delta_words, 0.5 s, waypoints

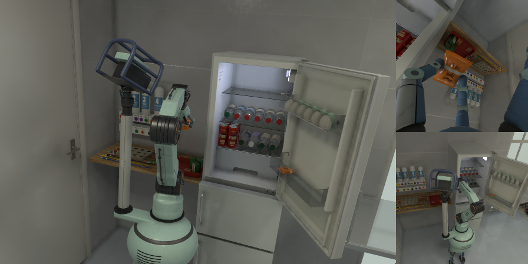R -56 458 1526, 5 81 59, -99 -4 13, 97, tips 0 -47 150, 97 56 127, -8 7 147. Base. Camera 925, 2 31 95, 100 -7 0

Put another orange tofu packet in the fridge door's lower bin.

R right 0 tipaway 0 close 3t500502500i500500499m501497499 B494497353
